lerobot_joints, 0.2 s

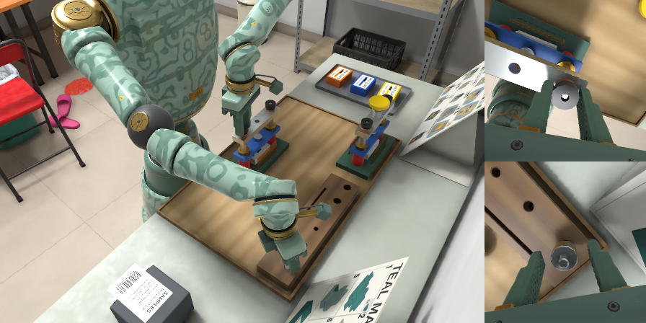R joints 74 18 -51 32 91 -98 -24, 654 -277 84, 9 15 -98, 86 -50 0, 50. L joints 115 -6 -115 92 131 -75 120, 387 -79 174, 0 0 -100, 17 -99 0, 28. Torso joints 356. Base. Camera 870 -676 822, -45 54 -71, 79 61 -4
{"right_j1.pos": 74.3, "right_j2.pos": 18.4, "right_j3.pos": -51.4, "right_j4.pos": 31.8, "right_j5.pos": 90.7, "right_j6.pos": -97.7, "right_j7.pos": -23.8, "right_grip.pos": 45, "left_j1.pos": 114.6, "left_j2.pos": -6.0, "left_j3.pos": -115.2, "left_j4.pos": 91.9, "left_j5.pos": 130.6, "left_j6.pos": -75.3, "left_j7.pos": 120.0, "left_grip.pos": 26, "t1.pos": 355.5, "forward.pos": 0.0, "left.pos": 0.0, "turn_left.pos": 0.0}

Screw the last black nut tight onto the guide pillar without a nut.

{"right_j1.pos": 74.2, "right_j2.pos": 18.5, "right_j3.pos": -51.4, "right_j4.pos": 32.0, "right_j5.pos": 90.7, "right_j6.pos": -97.7, "right_j7.pos": -23.7, "right_grip.pos": 45, "left_j1.pos": 110.0, "left_j2.pos": -4.1, "left_j3.pos": -110.5, "left_j4.pos": 92.0, "left_j5.pos": 127.2, "left_j6.pos": -81.5, "left_j7.pos": 96.5, "left_grip.pos": 0, "t1.pos": 355.6, "forward.pos": -0.1, "left.pos": 0.1, "turn_left.pos": 0.0}
